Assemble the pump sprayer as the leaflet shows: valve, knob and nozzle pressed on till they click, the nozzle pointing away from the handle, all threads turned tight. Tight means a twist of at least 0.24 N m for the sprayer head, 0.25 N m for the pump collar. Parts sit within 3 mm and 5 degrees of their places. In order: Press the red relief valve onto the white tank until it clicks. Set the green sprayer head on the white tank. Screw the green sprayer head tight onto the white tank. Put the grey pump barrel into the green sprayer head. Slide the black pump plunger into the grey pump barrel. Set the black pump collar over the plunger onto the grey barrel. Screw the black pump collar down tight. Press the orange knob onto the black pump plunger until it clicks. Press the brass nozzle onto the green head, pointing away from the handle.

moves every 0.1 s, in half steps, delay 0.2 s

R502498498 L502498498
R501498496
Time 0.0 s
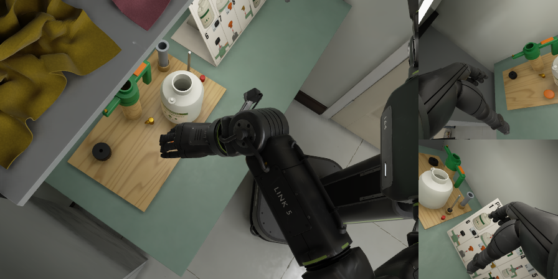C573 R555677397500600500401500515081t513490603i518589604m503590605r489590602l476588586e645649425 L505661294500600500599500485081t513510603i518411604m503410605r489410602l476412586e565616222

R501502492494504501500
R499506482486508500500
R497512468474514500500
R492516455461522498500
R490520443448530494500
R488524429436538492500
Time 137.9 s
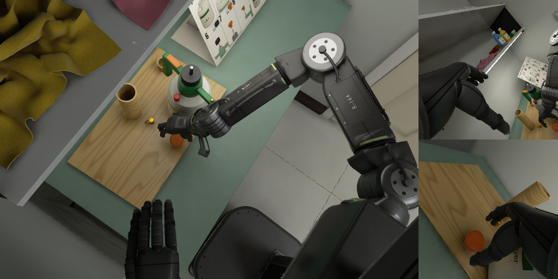C573 R497742321500600499403500524069t512499605i520579605m505580605r492534555l482533550e581663344 L495625249497582557504557418081t513510603i518411604m503410605r489410602l476412586e481637140

R502500500i500499500m500498500
R504512499t500504500i500495500m500495500
R504526501m500495500
R504540501502500500500i500495500m500495500
R502544502t500503500
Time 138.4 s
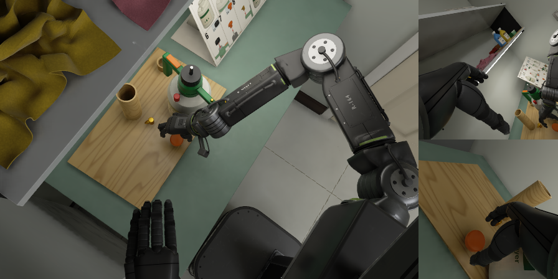C573 R497744321500600499403500524062t512502605i520575605m505576605r492534555l482533550e581664344 L495625249497582557504557418081t513510603i518411604m503410605r489410602l476412586e481637140

R502536500t500503500
Rt500499500
Rt500509500i500494500m500494499r500500499l500500499
Rt500502500i500499500m500499500r500500501l500499500
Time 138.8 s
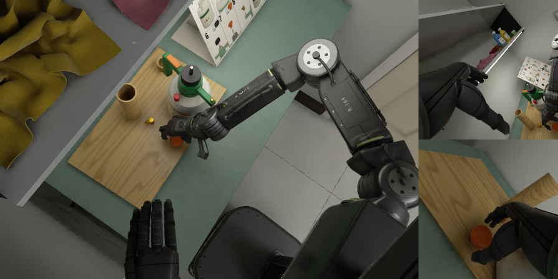C573 R497750322500600500403500524056t512504605i520573605m505573605r492534555l482533550e580667344 L495625249497582557504557418081t513510603i518411604m503410605r489410602l476412586e481637140

Rt501509500i500496500m500496500r499500500l500500499
Rt500498500i500503500m500503501r500500501l500500501
Rt500499500i500499500m500499500
Rt500503500i500495500m500495500
Rt500503500i500495500m500495500
Ri500495500m500495500
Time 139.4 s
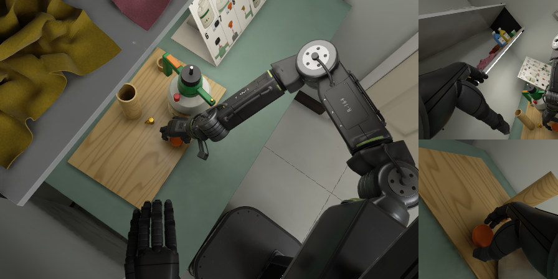C573 R497750322500600500403500524049t513508605i520570605m505570605r492534556l482533550e580668343 L495625249497582557504557418081t513510603i518411604m503410605r489410602l476412586e481637140

Rt500504500i500495500m500495500
Ri500494500m500495500
Rt500504500i500494500m500495500
Rt500502499i500498499m500499499
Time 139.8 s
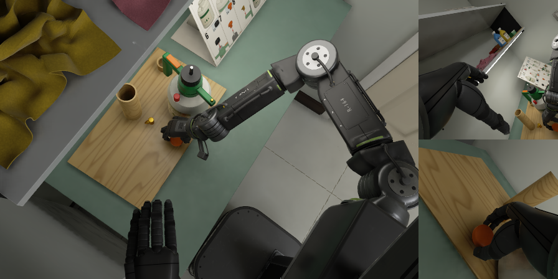C573 R497750322500600500403500524039t513512605i520564606m505564605r492534556l482533551e580668343 L495625249497582557504557418081t513510603i518411604m503410605r489410602l476412586e481637140

Rt501513497i499494498m500495498r500500498l500500498
Rt502524494i499490497m500491496l501500498
Rt502528492i498487497m500488496r500500497l501500498
R502484500l501500498
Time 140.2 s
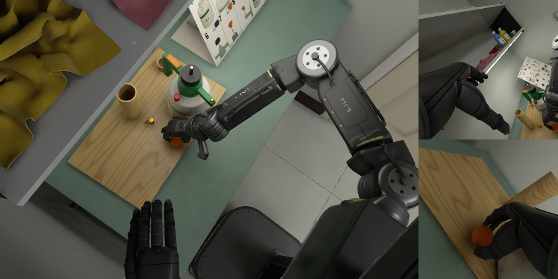C573 R497750322500600500403500524036t513513605i520561605m505561605r492534555l482533550e580668343 L495625249497582557504557418081t513510603i518411604m503410605r489410602l476412586e481637140

R502464500i498485497m499487496r500500498
R502428500r500500498l500500498e508448509
R504392499r500500498l500500498
R504358501
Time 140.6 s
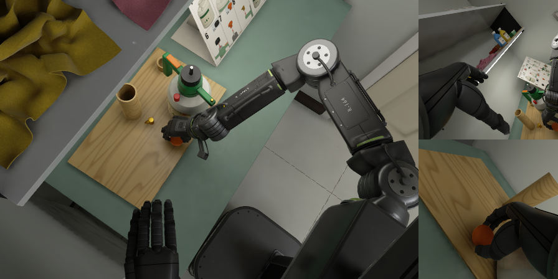C573 R497748322500600500403500524033t513515604i520561605m505561605r492533552l483533547e580667344 L495625249497582557504557418081t513510603i518411604m503410605r489410602l476412586e481637140

R507336503498500500500r500500498l500500498
R507324505498502502500e539402506
R512318508498504502500e545400501
R515318516496508503500r499501498l500501499e548406496
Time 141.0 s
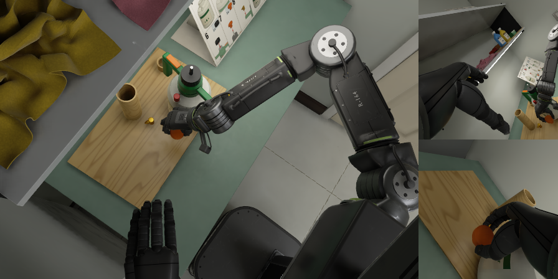C573 R498726322500600500403499524033t512515604i520561606m505561605r492533550l482533545e585651346 L495625249497582557504557418081t513510603i518411604m503410605r489410602l476412586e481637140

R520320525496512503500e556418495
R529328542494518503500e564432493
R538336561494522503500
R540362585496528501500
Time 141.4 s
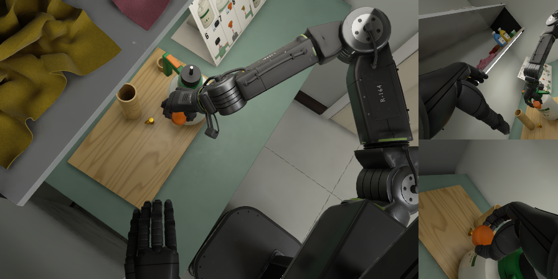C573 R499702324498600499404498527033t512515604i520561606m505561605r492534548l482534544e591641346 L495626249497582557504557418081t513510603i518411604m503410605r489410602l476412586e481637140

R538388605500534498500
R527434613503536493500
R516474611505534493500
R508510584505526493500e492498499
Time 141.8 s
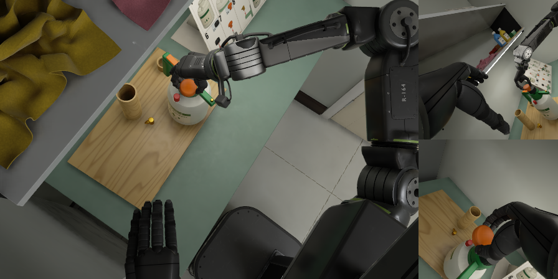C573 R504679336496600498409498540033t512515604i520561606m505561605r491534548l482534544e601634345 L495625249497582557504557418081t513510603i518411604m503410605r489410602l476412586e481637140

R503530552503516495500
R502530524
hold
hold
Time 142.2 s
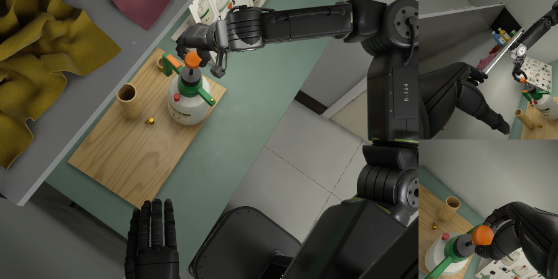C573 R506678351500600500416500554033t512515604i520561606m505561605r491534548l482534544e602634345 L495626249497582557504557418081t513510603i518411604m503410605r489410602l476412586e481637140

hold
hold
R501502496498500502500
R499506494497500505500
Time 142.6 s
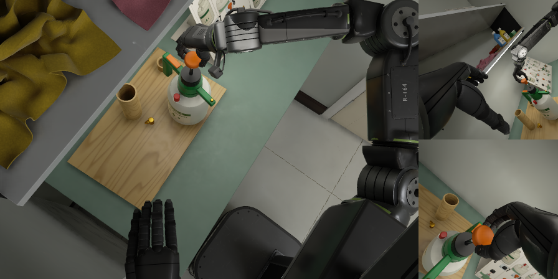C573 R506680352500600500416500555033t512515604i520561606m505561605r491534548l482534544e602634345 L495625249497582557504557418081t513510603i518411604m503410605r489410602l476412586e481637140

R501514494
R501524496
R502530498498500502500
R502534498
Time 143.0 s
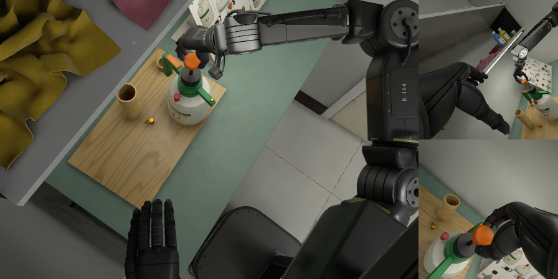C573 R506682351498600499416499555033t512515604i520561606m505561605r491534548l482534544e602635345 L495625249497582557504557418081t513510603i518411604m503410605r489410602l476412586e481637140

R502536500
R502534500
R504526499
R504522499
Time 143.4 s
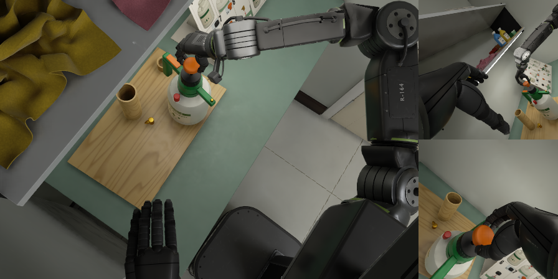C573 R506686351497600498416499555033t512515604i520561606m504561605r491534548l482534544e602637346 L495625249497582557504557418081t513510603i518411604m503410605r489410602l476412586e481637140

R502512502
R502500502
R502498500
hold
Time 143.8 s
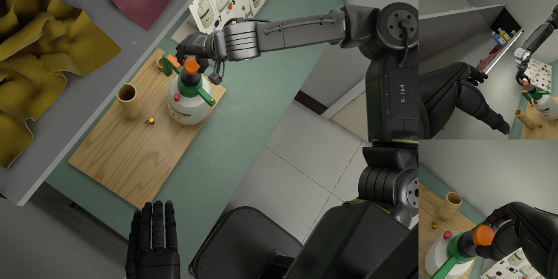C573 R506686351497600498416498555033t512515604i520561605m504561605r491534548l482534544e602637346 L495625249497582557504557418081t513510603i518411604m503410605r489410602l476412586e481637140

hold
hold
R504498499
hold
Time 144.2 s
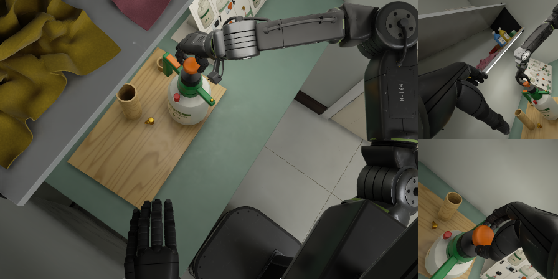C573 R506686351498600498416499555033t512515604i520561606m504561605r491534548l482534544e602637346 L495625249497582557504557418081t513510603i518411604m503410605r489410602l476412586e481637140

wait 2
Rt502523494i499488497m500489497r500501500l500501499
R502500498t501510499i499495499m500495499
Rt500499500i500501500m500501500r500499500l500499500
Rt500499500i500501500r500499500l500499501
Rt500499500i500502500m500502500
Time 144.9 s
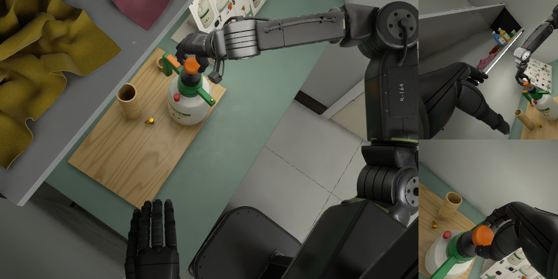C573 R506686351498600498416499555034t512514604i520561606m504561605r491535548l482535543e602637346 L495625249497582557504557418081t513510603i518411604m503410605r489410602l476412586e481637140

Rt500498500i500502500m500502500
R502500500t500496500i500505500m500504500
Rt501492500i500510500m500510500r500500502l501500501
Ri500509500r500501504l501499504
Rm501506500r500500504
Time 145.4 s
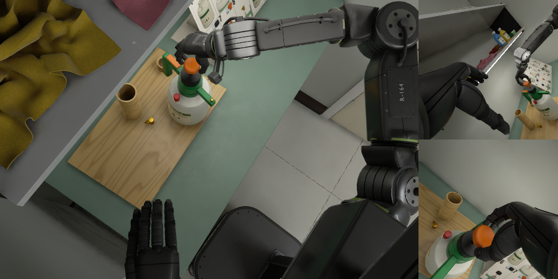C573 R506686351498600498416499555046t512509604i520568606m504567605r492534548l482534544e602637346 L495625249497582557504557418081t513510603i518411604m503410605r489410602l476412586e481637140

Rt500499500
Rr500500502
Rr500500502l500500502
hold
R502496498r500500502
R502484498l500500501
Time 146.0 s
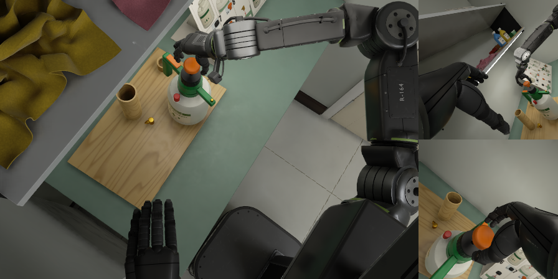C573 R506686351498600498416499555056t512505604i520573606m505573605r492534554l482533549e602637346 L495625249497582557504557418081t513510603i518411604m503410605r489410602l476412586e481637140

R502468498
R498454490496502501500
R492448477492502501500
R478462451483506505500
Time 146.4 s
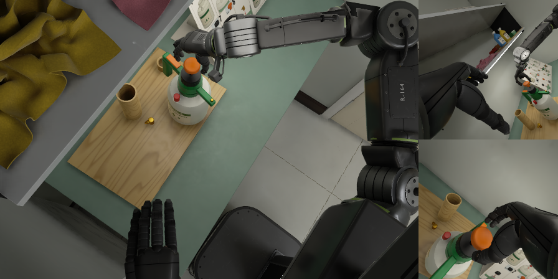C573 R506683351498600498416499555056t512505604i520573606m505573605r492534555l482532550e602637346 L495625249497582557504557418081t513510603i518411604m503410605r489410602l476412586e481637140

R461486425473510509500
R444522410467520508500e440496494
R432552408464530506500e419502491
R429584427471542499500e400508486
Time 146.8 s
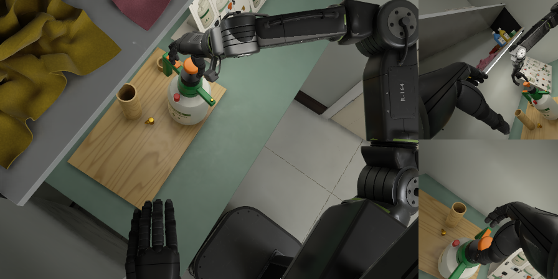C573 R500679341494599486419503559056t512505604i520573606m505573605r492534555l482532550e597635345 L495625249497582557504557418081t513510603i518411604m503410605r489410602l476412586e481637140

R429608453481552493500e390520482
R436624482494560489500e382528475
R443632501504564485500e379538467
R454634514513564484500e375544458
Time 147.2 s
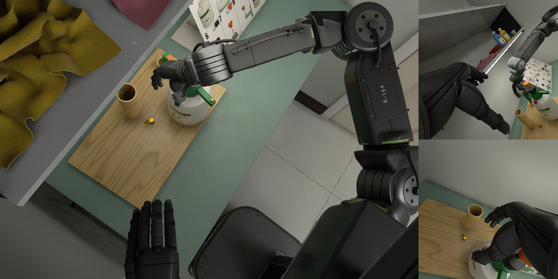C573 R490691332492597475434513574056t512505604i520573606m505573605r492534555l482532550e586635343 L495625249497582557504557418081t513510603i518411604m503410605r489410602l476412586e481637140

R458636517519564483500
R465640520523562482500
R467642520526560484500
R473642519526552486500e392594425
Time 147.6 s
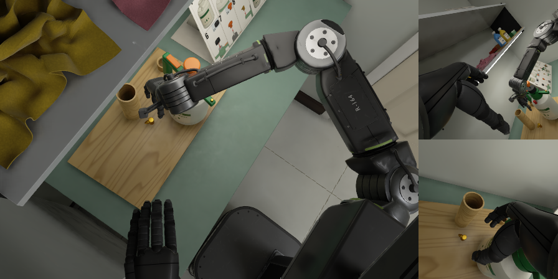C573 R481715334495599484468513594056t512505604i520573606m505573605r492534555l482532550e562644335 L495625249497582557504557418081t513510603i518411604m503410605r489410602l476412586e481637140

R478636514525544490500
R488616510519532493500
R495590505
R501558504
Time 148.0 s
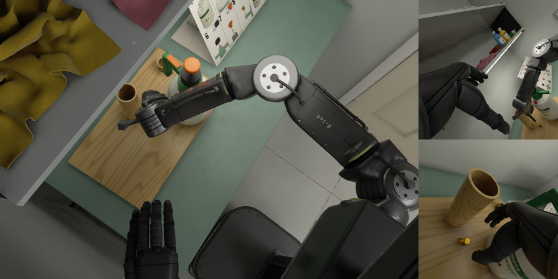C573 R477735337499600496492504600056t512505604i520573606m505573605r492534555l482532550e550655327 L495626249497582557504557418081t513510603i518411604m503410605r489410602l476412586e481637140

R505530503
hold
hold
hold
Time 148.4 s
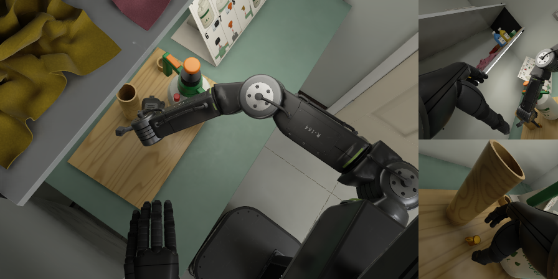C573 R477744337500600499498501600056t512505604i520573606m505573605r492534555l482532550e545665321 L495625249497582557504557418081t513510603i518411604m503410605r489410602l476412586e481637140

hold
R502516502t500505500i500497500m500496500
R503534504502500500500t500511500i500491500m500490500
R503548504t500512500i500489500m500488500
R502550502t500502500i499500500m500499500
